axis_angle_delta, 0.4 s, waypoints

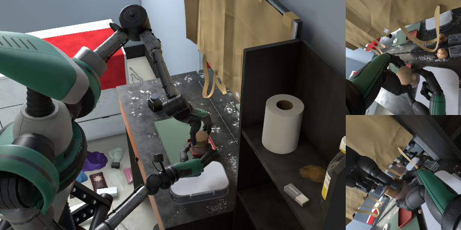R 451 249 137, 17 99 1, 99 -17 0, 53, tips 14 13 124, 25 80 125, 6 81 125, -10 43 56, -22 42 51. L 453 257 177, 0 0 -100, -50 -86 0, 52, tips 15 -13 124, 24 -79 125, 6 -81 125, -10 -42 56, -22 -42 50. Camera 560 -886 1181, -13 77 -62, 99 14 -4

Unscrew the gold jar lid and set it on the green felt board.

right position: 0.0 -0.1 0.0; rotation: 0.76 0.30 -0.57 0.1; gripper: 3.8; thumb: 0.6 4.1 -1.2; index: -0.3 -2.1 -0.4; middle: 0.0 -1.8 -0.5; ring: 0.0 0.0 0.0; little: 0.0 0.0 0.0
left position: -0.1 0.0 0.1; rotation: 0.00 0.00 1.00 22.0; gripper: 3.7; thumb: 0.3 -3.1 -0.6; index: -0.2 1.4 -0.2; middle: 0.0 1.4 -0.3; ring: 0.0 0.0 0.0; little: 0.1 0.1 0.1
